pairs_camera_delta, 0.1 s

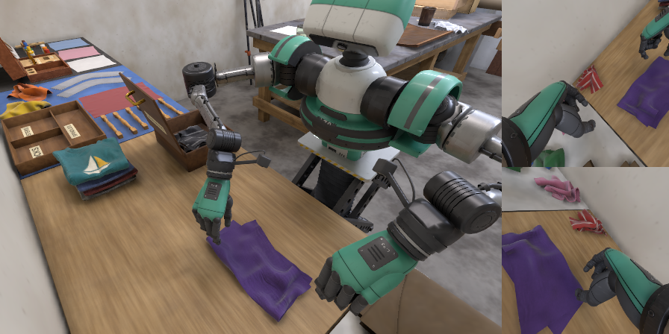R -68 157 685, 8 78 62, -34 60 -72, 24, tips 14 19 124, 15 75 126, 6 43 74, -10 40 66, -21 39 60. L 140 197 455, -9 75 66, 93 -17 32, 20, tips 15 -23 125, 15 -71 126, 6 -44 74, -10 -40 66, -21 -39 60. Base. Camera 641, 0 -78 -63

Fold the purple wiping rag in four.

R: position x=-17 y=+4 z=+15 rotation rx=+0.0 ry=+6.6 rz=+5.3 grip=+1 thumb thumb_x=+1 thumb_y=-1 thumb_z=+0 index index_x=+0 index_y=+1 index_z=+0 middle middle_x=+0 middle_y=+0 middle_z=-1 ring ring_x=+0 ring_y=+0 ring_z=+0 little little_x=+0 little_y=+0 little_z=+0 | L: position x=+0 y=+0 z=+0 thumb thumb_x=+0 thumb_y=+0 thumb_z=+0 index index_x=+0 index_y=+0 index_z=+0 middle middle_x=+0 middle_y=+0 middle_z=+0 ring ring_x=+0 ring_y=+0 ring_z=-1 little little_x=+0 little_y=+0 little_z=+0 | base forward=+0 left=+0 turn_left=+0.0
